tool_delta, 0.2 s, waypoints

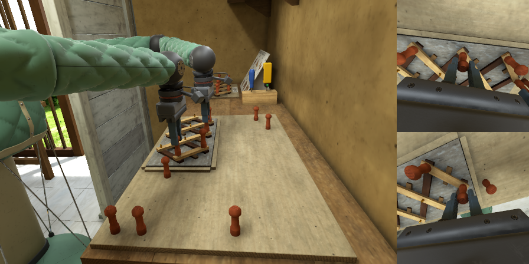R -86 281 653, 0 100 0, -24 0 -97, 23. L 9 281 831, 0 100 0, -24 0 -97, 23. Camera 387, -3 37 93, 100 7 0

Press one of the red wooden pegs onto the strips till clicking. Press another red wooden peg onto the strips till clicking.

R500500511500500500477 L499500511500500500477
